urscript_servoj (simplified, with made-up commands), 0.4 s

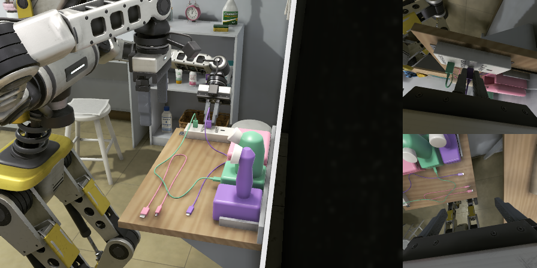R joints 134 45 -105 108 -56 97 -118, 364 -174 1106, 0 0 -100, 0 -100 0, 110. L joints 35 67 -38 91 -61 81 -82, 412 280 875, -3 -75 -67, 100 -5 1, 15. Torso joints 362. Base. Camera 590 -914 1438, -15 88 -45, 98 18 2
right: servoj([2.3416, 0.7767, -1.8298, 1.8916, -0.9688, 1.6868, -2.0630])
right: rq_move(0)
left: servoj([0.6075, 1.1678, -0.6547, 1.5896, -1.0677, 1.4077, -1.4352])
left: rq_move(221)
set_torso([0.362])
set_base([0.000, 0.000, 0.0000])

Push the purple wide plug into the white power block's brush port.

right: servoj([2.3381, 0.7700, -1.8307, 1.8818, -0.9691, 1.6878, -2.0667])
left: servoj([0.5869, 1.1472, -0.6713, 1.5697, -1.0935, 1.3869, -1.4582])
left: rq_move(255)
